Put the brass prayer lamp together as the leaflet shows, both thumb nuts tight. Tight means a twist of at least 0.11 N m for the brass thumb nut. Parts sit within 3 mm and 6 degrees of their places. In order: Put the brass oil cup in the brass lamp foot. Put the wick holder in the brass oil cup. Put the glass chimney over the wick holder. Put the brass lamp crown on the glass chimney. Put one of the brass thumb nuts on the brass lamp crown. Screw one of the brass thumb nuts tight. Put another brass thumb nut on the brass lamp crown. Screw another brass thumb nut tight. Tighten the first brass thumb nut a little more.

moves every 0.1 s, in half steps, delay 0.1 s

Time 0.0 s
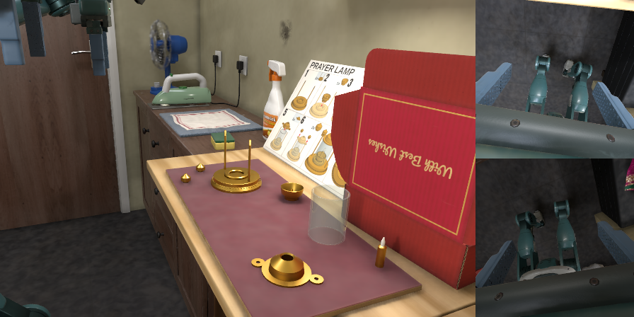C519 R429513382501600500525500403110e425472308 L433524444500600500524500403110e389486504

hold
B504501501
B514502505
B529504510
B542507515
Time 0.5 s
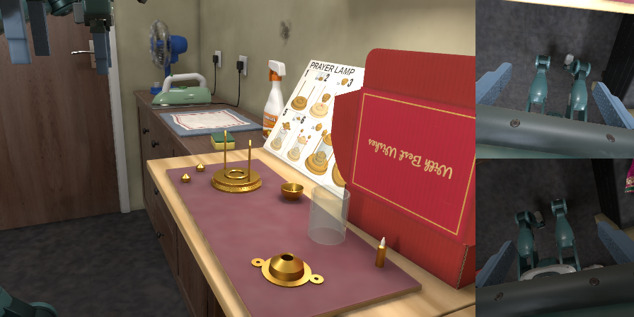C519 R432513384501600500526500403110e427472309 L435524446500600500525500403110e391486505

B553509518
B559510520
B562510522
B560510522
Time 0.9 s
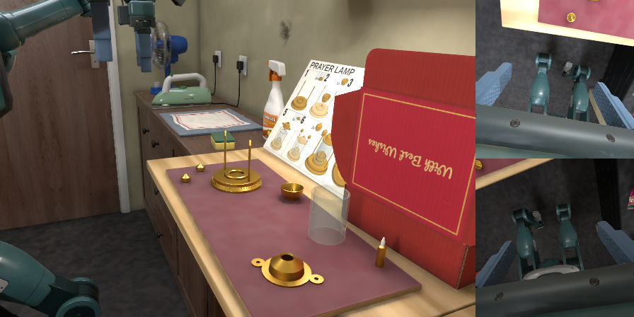C519 R454513398501600500531500405110e450472322 L453524461500600500530500405110e404486515

B555509520
B547508516
B536506512
B522504507
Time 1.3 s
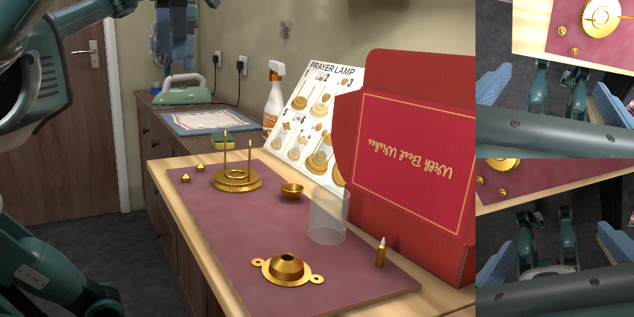C519 R474513414501600500536500407110e476472338 L470524476500600500536500407110e418486529

hold
hold
hold
hold
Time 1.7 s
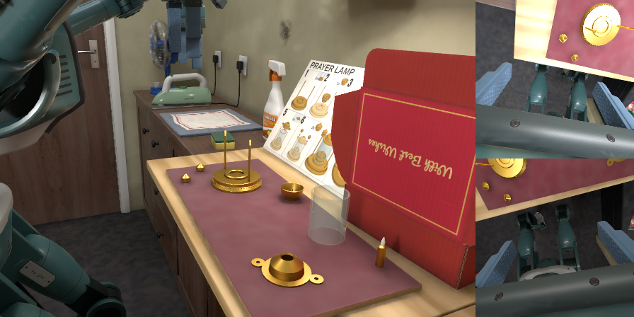C519 R477513416501600500537500407110e482472342 L472524478500600500536500407110e422486532

hold
hold
hold
R517508508500502500460 L489500518
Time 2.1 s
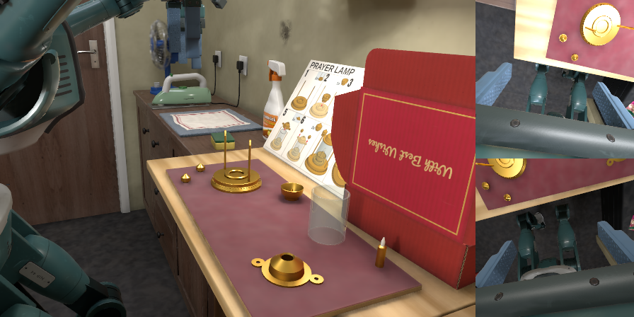C519 R477513416501600500537500407110e482472342 L472524478500600500536500407110e421486532

R537520515500502500460 L474500540
R556538524500502500460 L459500563
R567554528500504500468 L449500576
R573566529500506500500e524526527 L446500585
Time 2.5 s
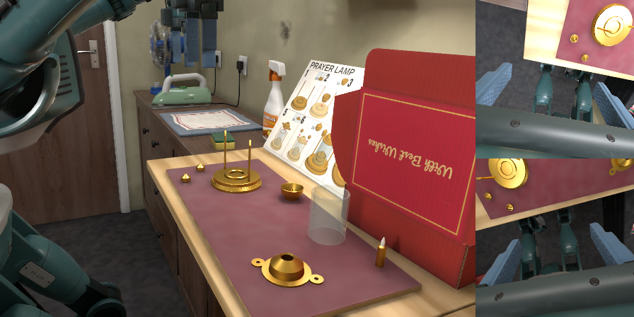C519 R485518420501600500536500407087e484474344 L466524488500600500536500407110e415489537

R573570529500506500500 L442500588
R573570529500504500500 L442500588e412524533
R573574529500504498500 L442500588e413524527
R571576528500506498500 L444500585e418526520
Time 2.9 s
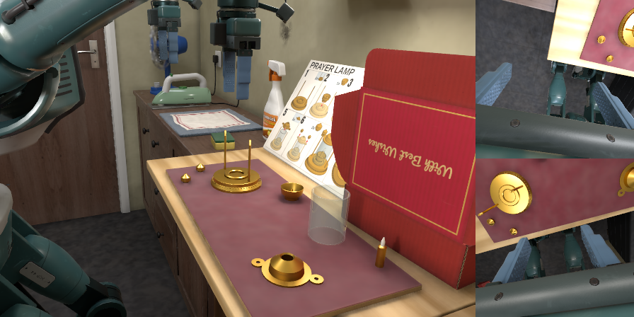C519 R501533426500600500532500405069e490481350 L454524506501600500536499407110e397494546

R569576528 L447500581
R567578528500504500500 L459500563
R567580526500506500500 L472500545
R564584525502506498500 L485500522
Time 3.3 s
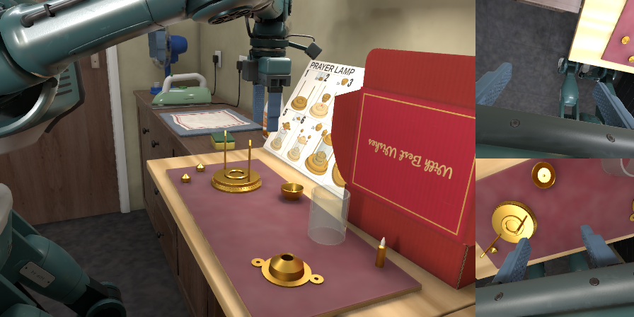C519 R515549432500600500529500404069e495489358 L444524521501600499536499407110e382500549

R560584523502506498500 L495500507
R552584523
R543582520500504500500e508544541
R530568514e504534530
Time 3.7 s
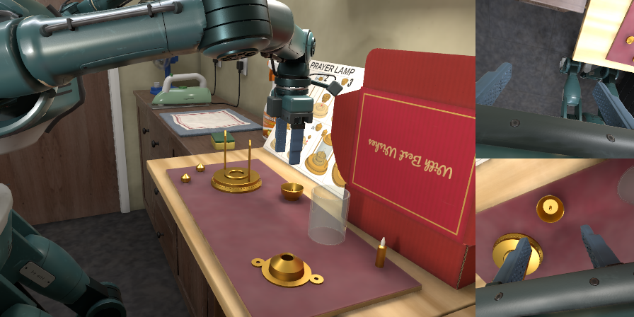C519 R527566437500600500525500403069e498499367 L443524523500600500536500407110e379501549

R517548508500504498500e500520516 L500500500
R506526501
hold
R500500500
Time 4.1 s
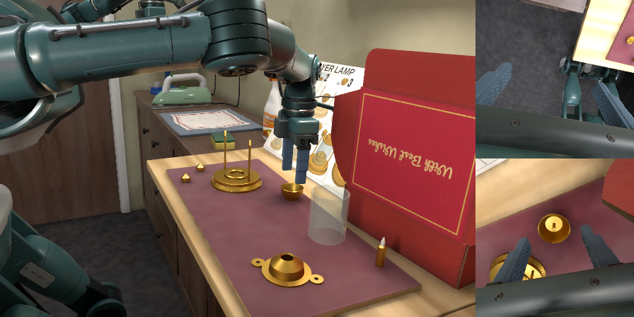C519 R530575438500600500523500403069e498504372 L443524523500600500536500407110e379501549

hold
R500504500
R500522502502500500500
R498540502
R498548502
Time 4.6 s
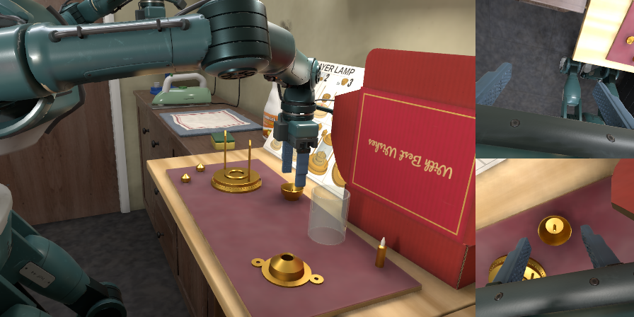C519 R530578438500600500523500403069e499505372 L443524523500600500536500407110e379501549

R500540502
R500524500
R500508500
hold
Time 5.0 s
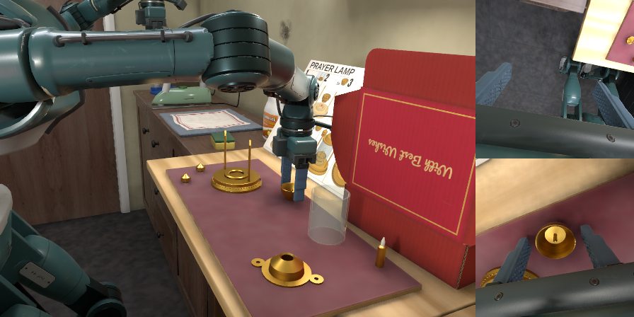C519 R530585438500600500523500403069e499510373 L443524523500600500536500407110e379501549

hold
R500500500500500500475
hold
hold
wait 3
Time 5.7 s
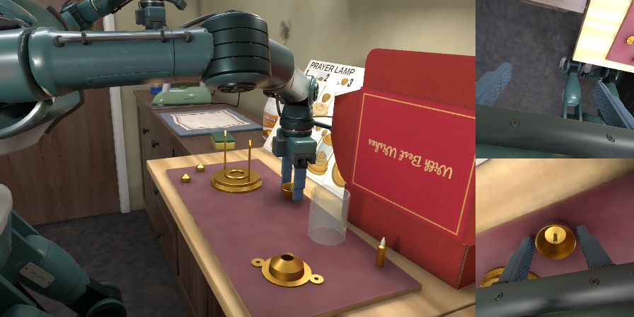C519 R530585438500600500523500403054e499510373 L443524523500600500536500407110e379501549

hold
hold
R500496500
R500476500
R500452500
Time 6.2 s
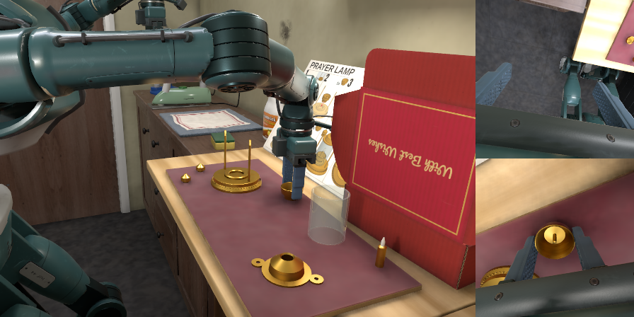C519 R530584438500600500523500403048e499510373 L443524523500600500536500407110e379501549

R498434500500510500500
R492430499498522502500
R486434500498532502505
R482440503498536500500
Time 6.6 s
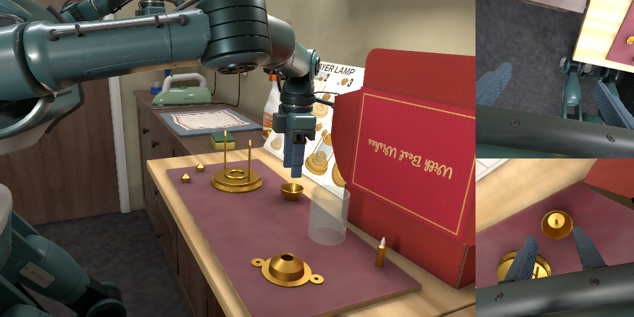C519 R529571438500600500513500401047e498504371 L443524523500600500536500407110e379501549

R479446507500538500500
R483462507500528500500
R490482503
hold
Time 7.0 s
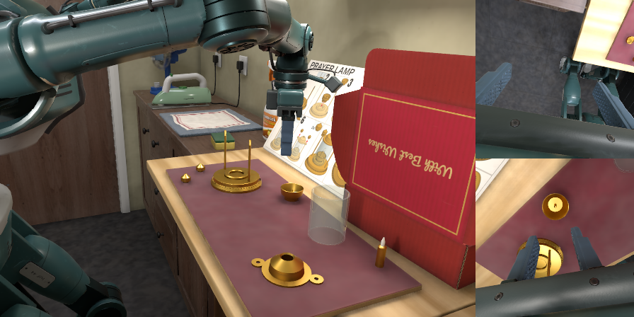C519 R525561439500600500490500400044e497497370 L443524523500600500536500407110e379501549

hold
R504510497500494500524
R510524497500486500500
R515538494500478500500
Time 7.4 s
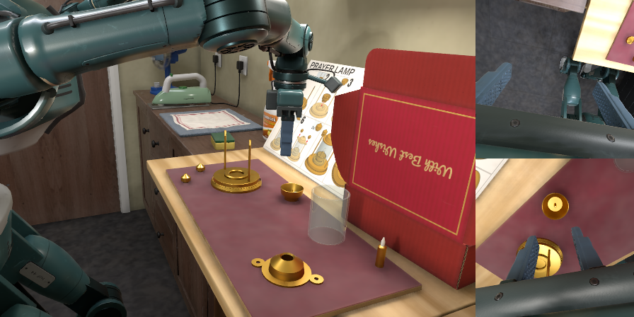C519 R526562439500600500493500400050e497497370 L443524523500600500536500407110e379501549

R517548493500472500500
R515552494500468500500
R513554494500468500500
R509554495500476500500
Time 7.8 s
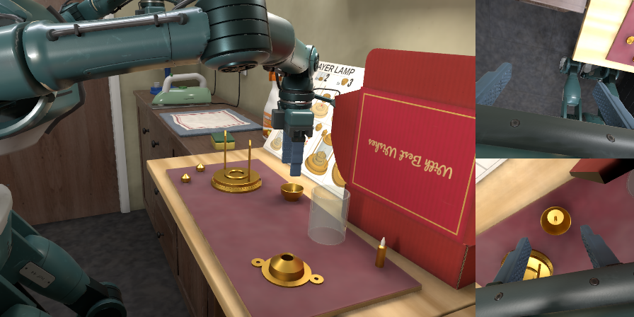C519 R529572438500600500513500401068e498503371 L443524523500600500536500407110e379501549

R504552497502484500500
R502546500
R500540500
R500524500
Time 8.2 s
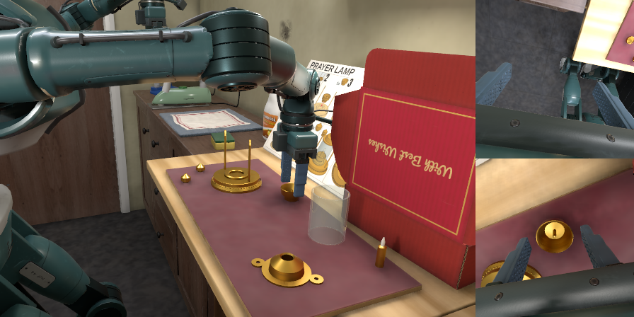C519 R530583437500600500523500403068e499509371 L443524523500600500536500407110e379501549

hold
hold
hold
R500500500500500500476
hold
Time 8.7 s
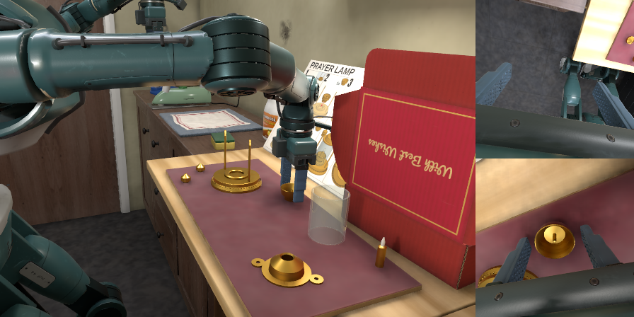C519 R530585437500600500523501403068e499511371 L443524523500600500536500407110e379501549

hold
hold
hold
hold
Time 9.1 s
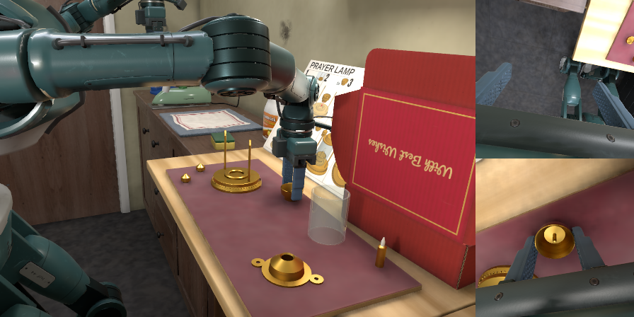C519 R530585437500600500523501403048e499511371 L443524523500600500536500407110e379501549

R500486500
R500462500498500498500
R498442500498506498500
R494432501500516500500
R490432501500526500500e495460493
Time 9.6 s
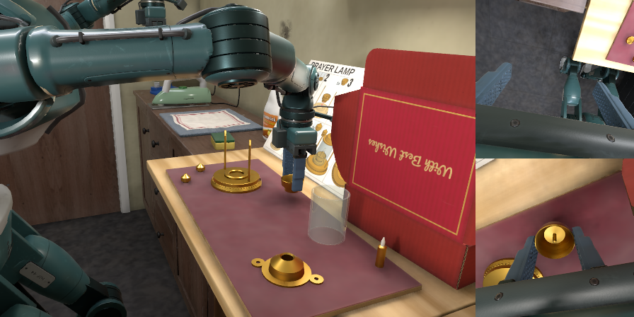C519 R530578437501600499522499402048e499507371 L443524523500600500536500407110e379501549

R486436502500534500500e493456495
R481442505500538500500
R475446508500538500500
R470450515500538500500
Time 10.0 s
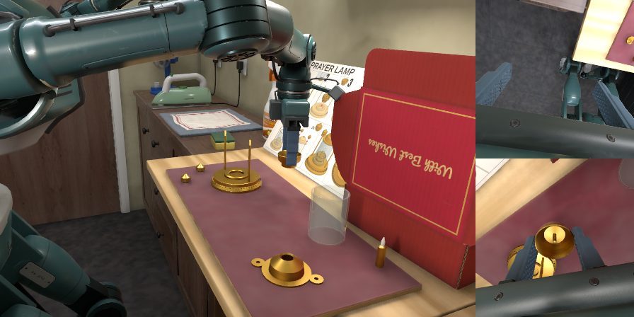C519 R527565438501600500499500400048e498499369 L443524523500600500536500407110e379501549

R466454519498538500500
R463458524500538500500
R462462528500538500500
R458470531500538500500
